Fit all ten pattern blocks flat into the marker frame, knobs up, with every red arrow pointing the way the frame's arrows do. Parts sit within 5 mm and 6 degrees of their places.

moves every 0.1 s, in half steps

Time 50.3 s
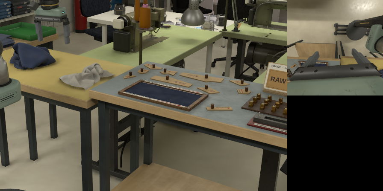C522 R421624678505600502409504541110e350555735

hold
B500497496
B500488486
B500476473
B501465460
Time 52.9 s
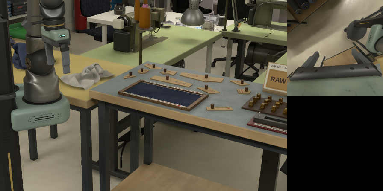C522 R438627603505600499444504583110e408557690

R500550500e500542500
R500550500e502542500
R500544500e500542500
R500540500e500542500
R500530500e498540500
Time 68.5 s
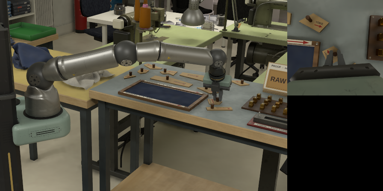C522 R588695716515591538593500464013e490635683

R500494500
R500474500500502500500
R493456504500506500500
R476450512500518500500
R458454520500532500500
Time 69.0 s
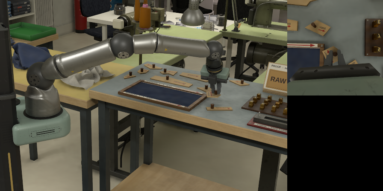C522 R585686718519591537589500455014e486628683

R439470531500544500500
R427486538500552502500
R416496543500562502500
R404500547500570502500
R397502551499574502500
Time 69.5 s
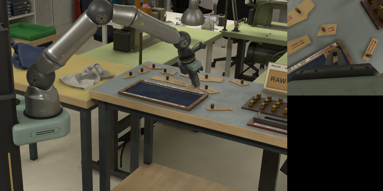C522 R563683729535591521550500414013e465597689

R397502549499574502500
R397500549500576500500
R397500549500576500500e419458591
R397500551500576502500e430474576
R397502549500576502500e442482567
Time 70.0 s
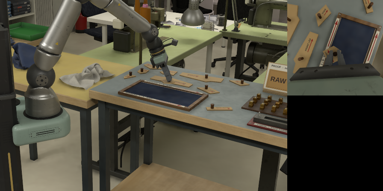C522 R534683743540591493481501402013e442582715

R397500551499576502500e452490557
R399500551499576502500e464496550
R406504547498570500500e475502541
R417508540500562500500
R443514528500544502500
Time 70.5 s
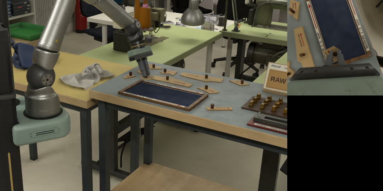C522 R510684756528591470427501432013e433580727

R469520516500524502500
R487526507
R495526503500502500500
R500522500
R502516500
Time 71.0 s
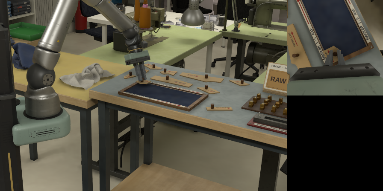C522 R507690757526591468422500437013e434582731

R500508500
hold
hold
R504500499504504499500
R505502497508508498500
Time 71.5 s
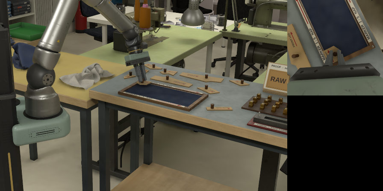C522 R507691757526592469421502439013e435583731

hold
R501502498
R500504500
R500506500
R500506502
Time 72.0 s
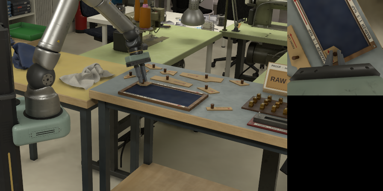C522 R508692757525592470420503440013e435583731

R500506502
R499506502
R499504502
R499504504
hold
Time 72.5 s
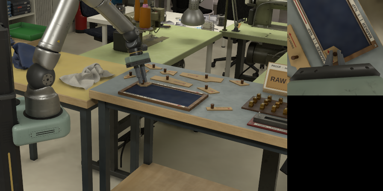C522 R507693757526592470420503440013e436583732

R499502504
hold
hold
R499502504500500500511
hold
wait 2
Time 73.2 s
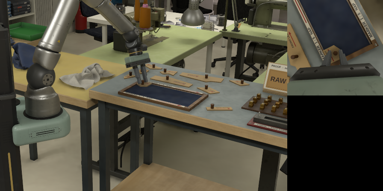C522 R507693758526592470420503440024e436583732

hold
hold
R500484500
R502470500
R509462502500496500500
R521464509500490500500
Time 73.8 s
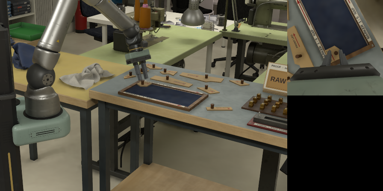C522 R508689758526592470420503440024e434582730

R548476521498476500500
R578488533498460499506
R603498544498448499500
R616498547497442497500
R623500551497440497500
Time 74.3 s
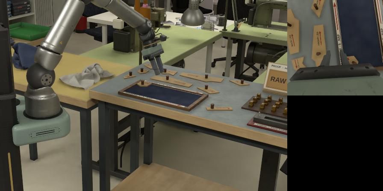C522 R531684767536591481450502414030e444587733

R621500552499438496500
R621502552499438494500
R621504552499438494500e587562488
R622508553499438496500e594576482
R621510552501440496500e595592484
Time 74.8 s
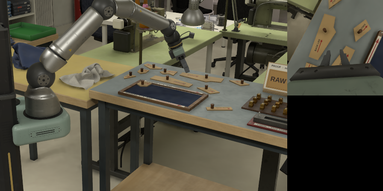C522 R564685781544590503506500400030e467604731

R608512547501446496500
R589512537501456496500
R559508523503472495500
R530506513501484498500
hold
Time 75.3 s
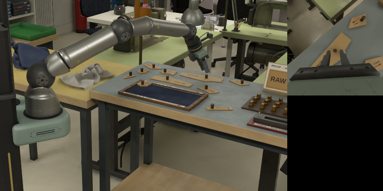C522 R584687789542589518540500408030e483625731

R503502503
R500500502501500498500
hold
hold
R502512501
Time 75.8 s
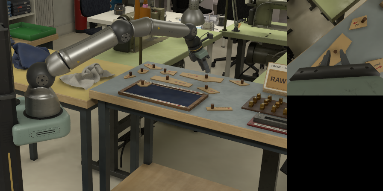C522 R585688789543588519540500408030e483626730

R505526503
R507532503
R505528503500500500494
R505520503
R502510501
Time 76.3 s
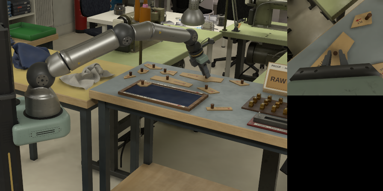C522 R586694790543588519540500408024e484630732

R500504500
R500502500
hold
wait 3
R500500500500500500476
hold
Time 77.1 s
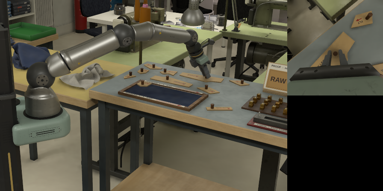C522 R586695790543588519540500408014e484630732

hold
hold
R500488498
R500468498
R492452485500502500500
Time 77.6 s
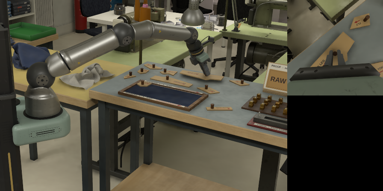C522 R586691789543588519540500408013e484629732

R480448466
R464456435500504500500
R449474405500506502500
R438490385500508502500
R434496376500508500500
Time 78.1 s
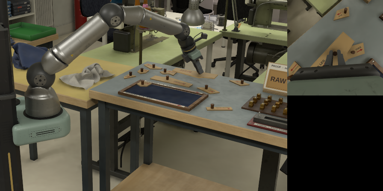C522 R573683766544588517535500406013e473606716

R432500376499508502500e439424424
R432502376499508502500e438438428
R436504384500508502500
R443506398500506502500
R458512426499504502500
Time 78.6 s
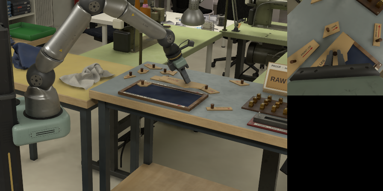C522 R557683738545588514529501404013e456589699

R476520458
R490524482500502500500
R498526492
R500524500
R500518502
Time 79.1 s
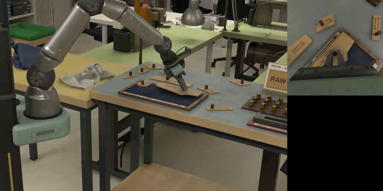C522 R553690732545588513527500404013e455588697

R500510500
hold
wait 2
R500502502
R500504502
R500506500
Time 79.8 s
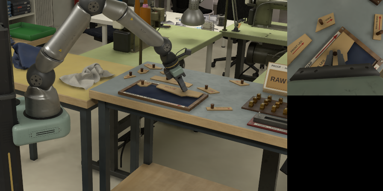C522 R553691732545588513527500404013e456589698

R500506500
R500506500
R500506500
R502504500
R504502501
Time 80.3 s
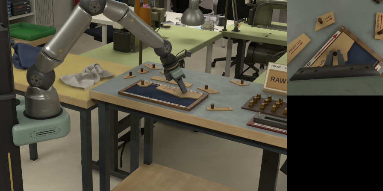C522 R554693732545588513527500404013e457590698

R504500501
R504500501
hold
hold
R502500501500500500511
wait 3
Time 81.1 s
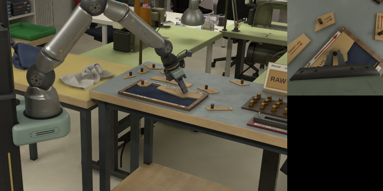C522 R554693732545589513528500404013e458590698

hold
hold
hold
hold
R500486498
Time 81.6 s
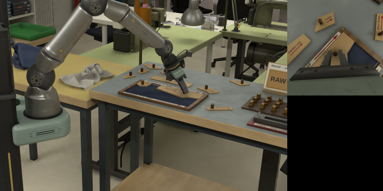C522 R554693732545588513528500404024e458590698

R498470500
R496460507500498500500
R492464520500496500500
R482476547499490502500
R471488579499482502506
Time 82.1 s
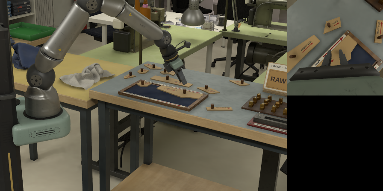C522 R552684740543589515533500406026e454587699

R462500599499476504500
R456504611499474504500
R454508618497472505500
R456510617497472505500e518512533
R461512604499476502500e519516530
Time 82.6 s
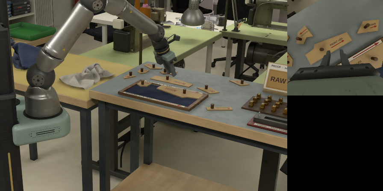C522 R540686771535591523556500417030e456589708

R466512584499480502500
R478508556499488502500
R490506529500494502500
R496502509
R499500502
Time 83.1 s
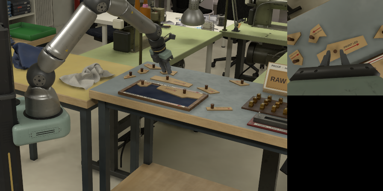C522 R536688781532591526562500422030e459591712

hold
R500500500
R500502500
R502512501
R503524503
R503530503498500500500
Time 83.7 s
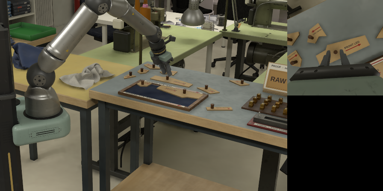C522 R537691782531591525562500422030e460592713

R505530503498500500494
R505520503
R502510501
R500504500
hold
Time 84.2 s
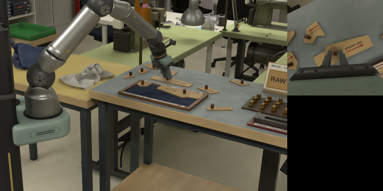C522 R537695783531592525562500422024e462595715

hold
hold
R500500500500500500476
hold
hold
hold
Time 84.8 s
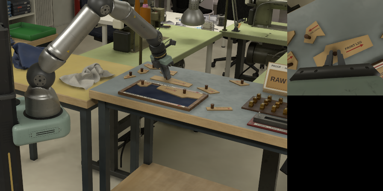C522 R537695783531592525562500422013e462595715

R500488498
R500468498
R493454487
R482450469
R466458442
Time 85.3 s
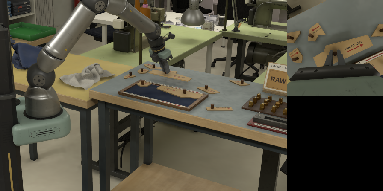C522 R534685777532592525562500422013e457590711

R452476419
R442490401
R438496393
R437500391
R437502391e423470454
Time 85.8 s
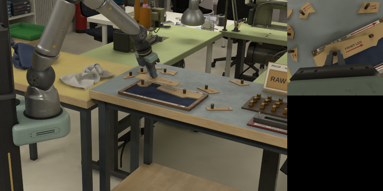C522 R518683750532591525562500422013e437579698

R441502399
R448504412
R462512437498498500500
R479518462
R492524481
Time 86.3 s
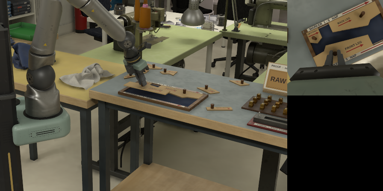C522 R507686732531592525563499422013e423574693

R496526493
R500522500
R500516502
R500510500
hold
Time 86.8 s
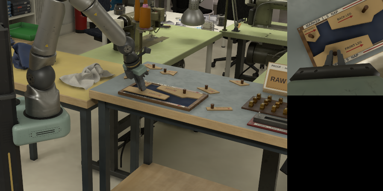C522 R507691732531592525563499422013e427576691

hold
hold
R502502500
R502504500
R502506500
R500506500
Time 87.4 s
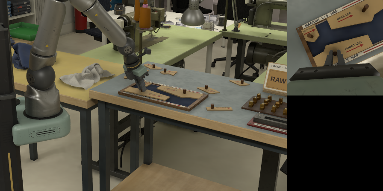C522 R507692732531592525563499422013e428576691

R500506500
R498506500
R496504501502502501500
R496502499
R498502499500500500500
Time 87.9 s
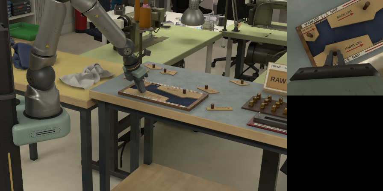C522 R506693732531592525562500422013e429576690

R498502500
hold
hold
R498502499500500500511
hold
R500500500
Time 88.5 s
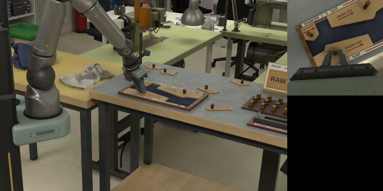C522 R506693732531592525562500422024e429576690

hold
hold
hold
R500484500
R500468502
R500462508
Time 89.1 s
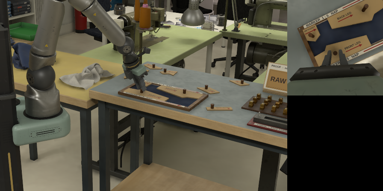C522 R506690732531592525562500422024e426575691

R499466521500498500500
R497476550500494500500
R498486579500492500506
R498496603500490500500
R499500615500488500500
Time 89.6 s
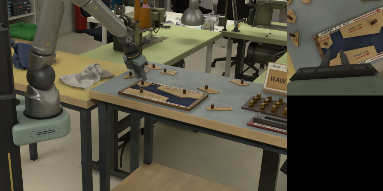C522 R506684748530592527567500426030e426575697

R498500622500488500500
R498500622502488500500
R496502622502488500500
R498504622500488500500
R496506622500488500500
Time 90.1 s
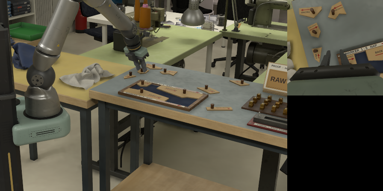C522 R506685782526592530575500434030e441580708

R495510618502490500500e550532556
R496512606502490500500
R498510587502492500500
R499506558501494498500
R499504529
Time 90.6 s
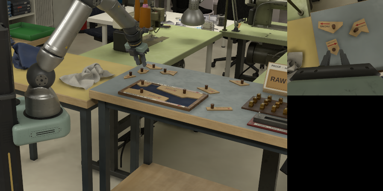C522 R505687808524591533580500440030e451588722

R500502510500498500500
hold
hold
hold
R502514501
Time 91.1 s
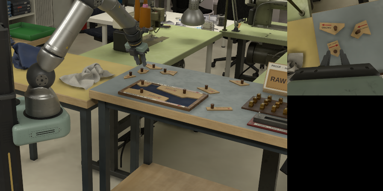C522 R506687809524591533581500441030e452588722

R503526503
R503532505
R503528503500500500494
R503520503
R500510502
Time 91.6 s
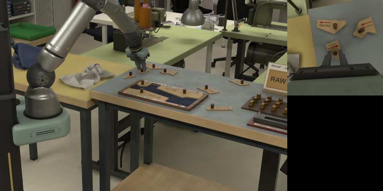C522 R506695810524592533581500441024e455591725

R500504500
hold
hold
hold
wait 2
R500500500500502500476
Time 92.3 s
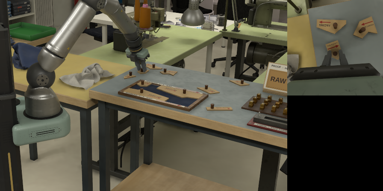C522 R506695810524591533581500441023e455591726

hold
hold
hold
R502488500
R501468498
R503454485
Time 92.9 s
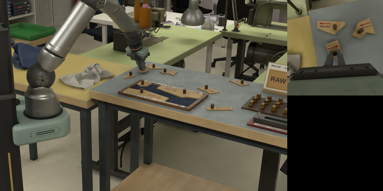C522 R507692810524591533580500440013e453590725

R506450464500502500500
R513460435500504500500
R521476405500508500500
R526490385500510500500
R526498377500510500500e478480431
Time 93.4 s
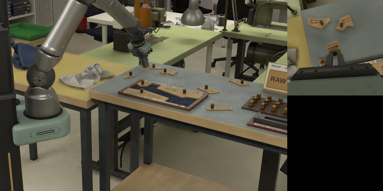C522 R511683789526591531577500436013e446583711

R526502375500508500500
R525502373500510500500
R524502383500510502500
R523504398499508502500
R517512424498506500500
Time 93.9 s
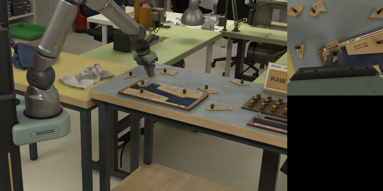C522 R517684757528591529571501430013e440580695

R508518457
R504524481
R501526494
R500524500
R500518502
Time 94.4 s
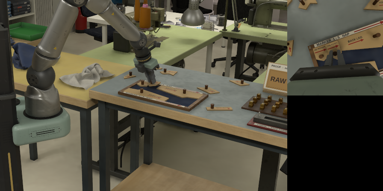C522 R518690751529591529570500429013e442581693

R500510500
hold
hold
hold
R502502501500502500500
hold
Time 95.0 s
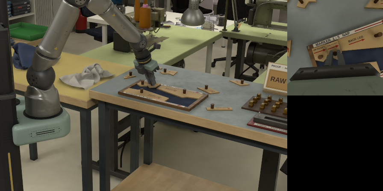C522 R518691751529591528570500428013e443581694

R500504502
R500506500
R500508500
R500506500
R500504502
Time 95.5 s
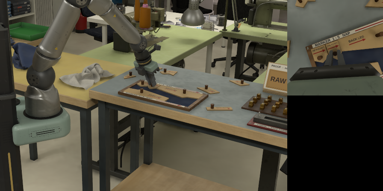C522 R518693751529591528569500428013e444582694

R502504501
R502502501
R502500501
hold
hold
R502500501500502500511
